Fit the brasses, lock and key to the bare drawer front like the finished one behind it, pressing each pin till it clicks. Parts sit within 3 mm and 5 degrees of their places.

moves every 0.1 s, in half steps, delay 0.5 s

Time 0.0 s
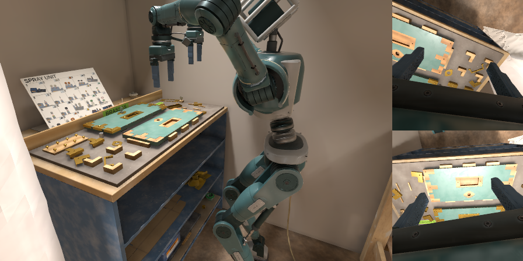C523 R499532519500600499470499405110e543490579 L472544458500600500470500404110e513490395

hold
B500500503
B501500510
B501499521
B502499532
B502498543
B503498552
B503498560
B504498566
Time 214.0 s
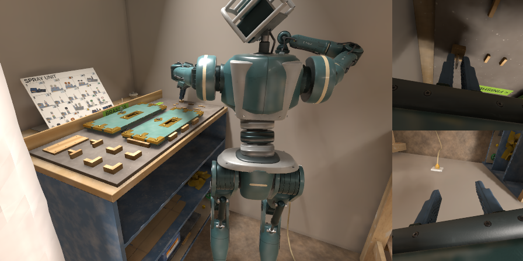C523 R608562553500600500401500512060e675526525 L475606639478597511455500411009e478550559

hold
L500480500
L497458495500496500500
L492436468500474500500
L484432436500448500500
L479450414502432499500
L477474401502426499500
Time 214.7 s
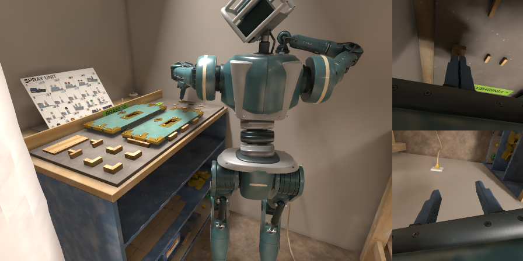C523 R608562553500600500401500512060e675526525 L475606639478597511455500411001e478550559

L475492398500424500500
L477498401499422498500
L479502405499422498500
L482502406497422499500
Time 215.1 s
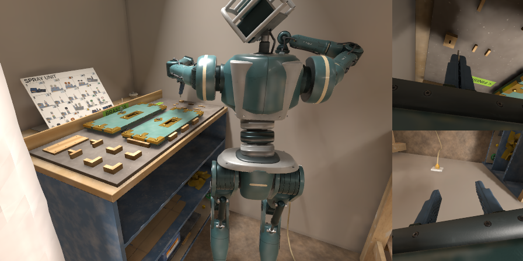C523 R608562553500600500401500512060e675526525 L474595633476597507472500404001e471544555

L483502409498422501500
L483502412500422500500
L484502414499424498500
L484500414499424498500
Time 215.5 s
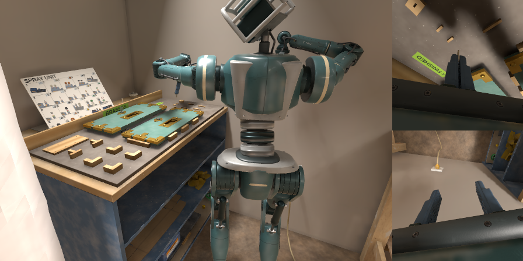C523 R608562552500600500401500512060e675526525 L468591612476597495526501403001e455544545

L485500415500424500500
L485500415500422500500
L485500417499424498500
L485500417499424498500
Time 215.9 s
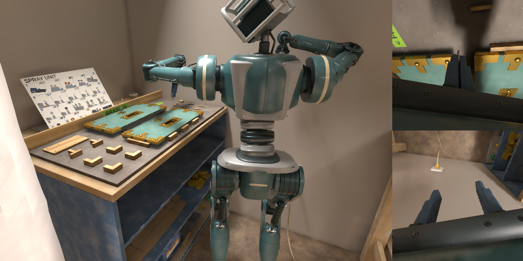C523 R608562553500600500401500512060e675526525 L464591591484597482578501438001e443546530

L485500415500424500500
L484500414498424501500
L483500412499424498500e485490390
L481500408499424498500e493498379
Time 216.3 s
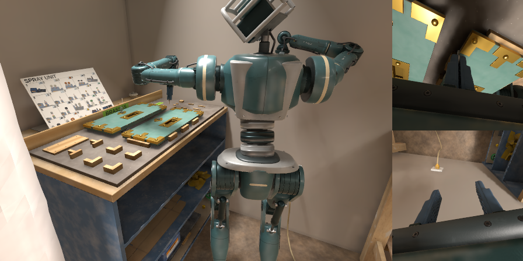C523 R608562553500600500401500512060e675526525 L461591575495597477598501482001e436546518

L478498403500424500500e507496367
L477502401500428500500e519492365
L482512419498444501500e522496393
L489520445497464499500e520498431
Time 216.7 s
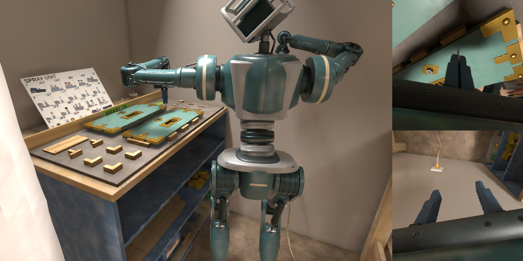C523 R608562553500600500401500512060e675526525 L457591557508597478593500537001e430544498

L493516474499482498500
hold
hold
L500500500
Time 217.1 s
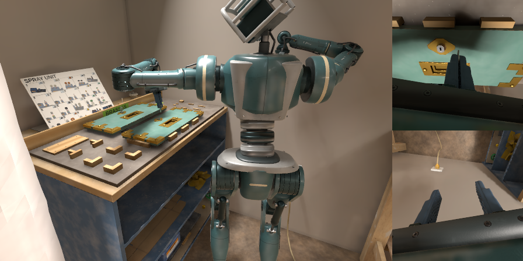C523 R608562552500600500401500512060e675526525 L453591536519597486560500580001e431543470

hold
L501504502
L500508504
L500510504
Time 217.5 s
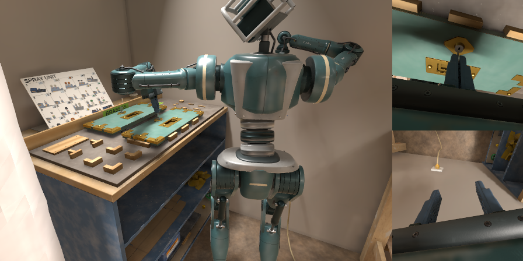C523 R608562552500600500401500512060e675526525 L451594529522597489544500590001e434542460

hold
L500502500
L499502498
L498502496
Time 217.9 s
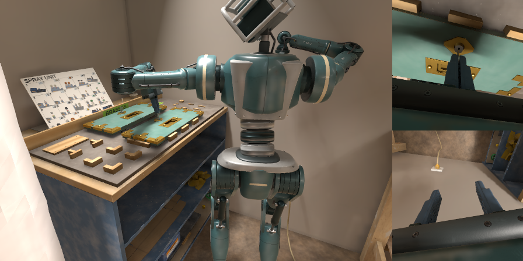C523 R608562552500600500401500512060e675526525 L451595529522597489545500589001e434542460

L498502496
L498502496
L498502496
L500502500
L501504502
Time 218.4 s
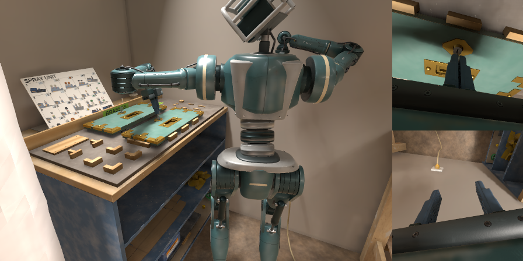C523 R608562553500600500401500512060e675526525 L451596530522597489545500589001e434542460

L502504504
L501502502
hold
hold
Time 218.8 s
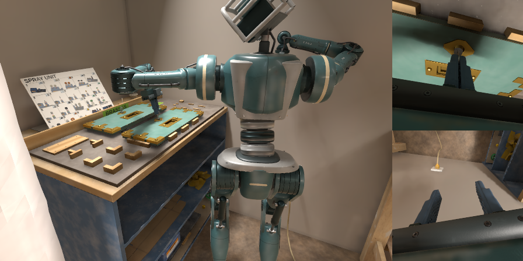C523 R608562553500600500401500512060e675526525 L451596529522597489545500589001e434542460

L500502500
L500506500
L500510500
L500512500
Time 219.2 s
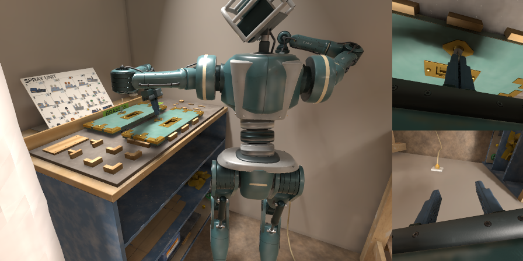C523 R608562553500600500401500512060e675526525 L451597529522597489545500589001e434542460

L500508500501502502510
L500504500501502502508
L500500500500500500500
hold
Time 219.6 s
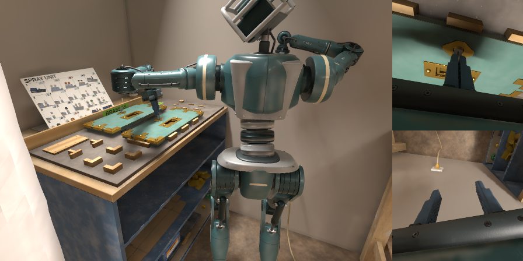C523 R608562553500600500401500512060e675526525 L451598529522597489545500589001e434542460

hold
hold
L500482500
L502464504500504500500
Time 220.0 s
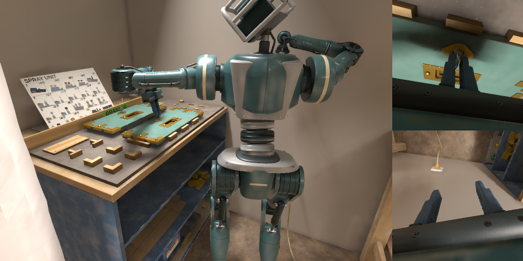C523 R608562553500600500401500512060e675526525 L451599529522597489546500589009e434542461

L512448514501520502500
L523442526503540505500e486508546
L534452539504554507500e482508564
L540468546506562506540e482508577
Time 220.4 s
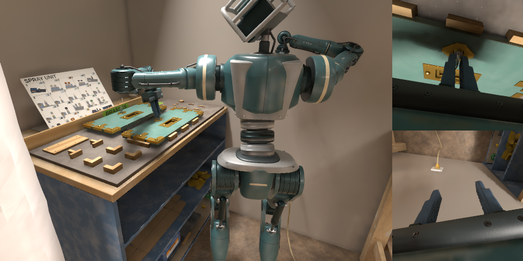C523 R608562553500600500401500512060e675526525 L451599529522597489545500589009e434542461

L543478547506566503540
L540478546506568503540
L541478544507568505540
L543478543508566502540
